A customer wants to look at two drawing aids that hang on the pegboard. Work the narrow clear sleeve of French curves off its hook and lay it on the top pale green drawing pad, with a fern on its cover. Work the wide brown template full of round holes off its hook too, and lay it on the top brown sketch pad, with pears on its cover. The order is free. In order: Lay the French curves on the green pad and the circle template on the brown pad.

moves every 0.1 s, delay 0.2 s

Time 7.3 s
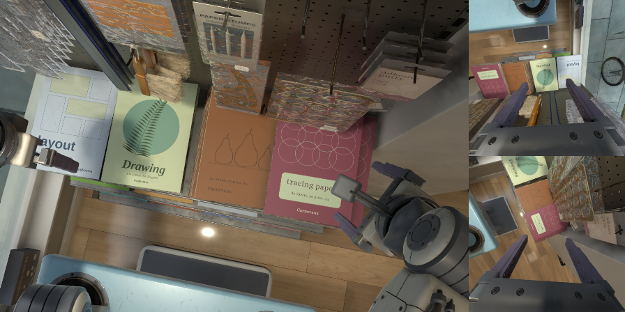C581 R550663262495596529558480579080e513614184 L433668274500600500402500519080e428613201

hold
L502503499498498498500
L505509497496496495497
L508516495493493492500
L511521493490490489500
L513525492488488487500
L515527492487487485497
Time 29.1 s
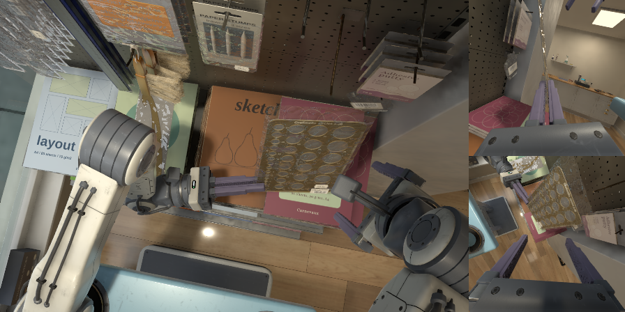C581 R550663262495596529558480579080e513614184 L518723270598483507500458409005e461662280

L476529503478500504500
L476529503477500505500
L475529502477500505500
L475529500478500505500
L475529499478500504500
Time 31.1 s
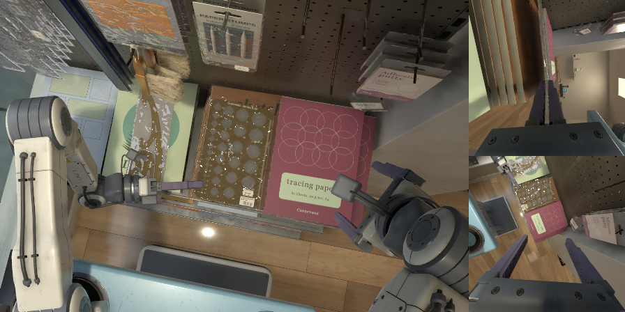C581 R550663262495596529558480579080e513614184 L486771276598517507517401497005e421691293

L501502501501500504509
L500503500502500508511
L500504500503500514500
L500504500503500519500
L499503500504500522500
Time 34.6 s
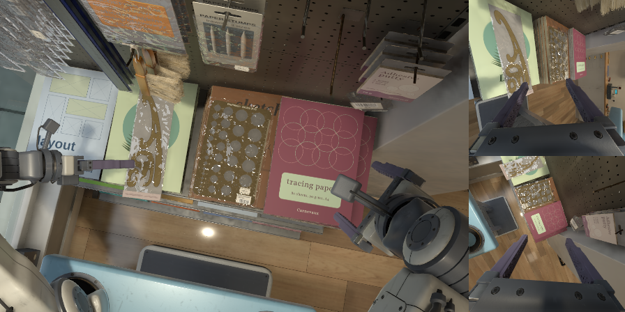C581 R550663262495596529558480579080e513614184 L442751285575565512566426489080e401638264

hold
hold
hold
hold
hold
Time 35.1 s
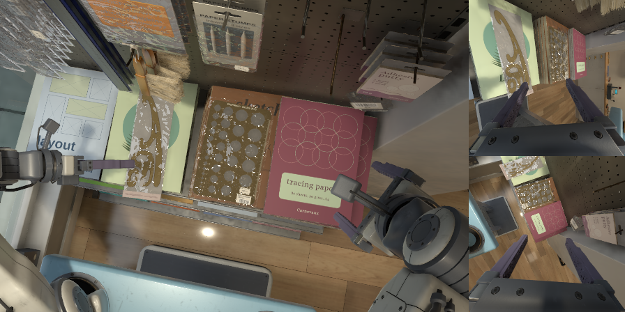C581 R550663262495596529558480579080e513614184 L442751285575565512566426489080e402638264

done
